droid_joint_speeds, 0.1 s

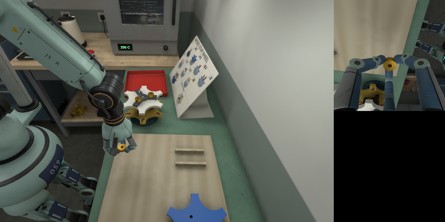R joints 1 15 122 0 39 -160, 395 -10 116, 0 0 -100, -93 38 0, 21, tips 0 -17 145, 16 10 145, -17 9 146. Torso joints 315. Base. Camera 539 -347 631, 2 72 -70, 100 0 3

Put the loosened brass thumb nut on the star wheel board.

[0.05, 0.47, 0.08, 0.01, -0.54, -0.06, 0.95, 0.000, 0.000, 0.000, 0.000, 0.000, 0.000, 0.011, 0.004, -0.007, 0.000, 0.000, 0.000, 0.00]
